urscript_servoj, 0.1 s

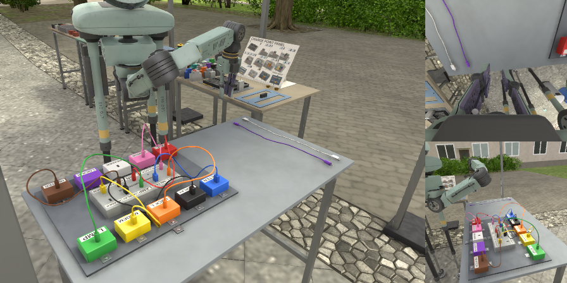R joints -2 114 -67 112 -53 99 -71, 366 350 212, -11 -3 -99, 23 -97 1, 25. Torso joints 619. Base. Camera 1501 -171 628, -82 34 -46, 37 93 3
servoj([-0.0313, 1.9849, -1.1722, 1.9533, -0.9222, 1.7221, -1.2362])
rq_move(203)
set_torso([0.619])
set_base([0.000, 0.000, 0.0000])

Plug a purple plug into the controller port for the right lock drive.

servoj([-0.2073, 2.0004, -1.2310, 1.8170, -0.9046, 1.7139, -1.2329])
set_base([0.000, 0.000, -0.0002])
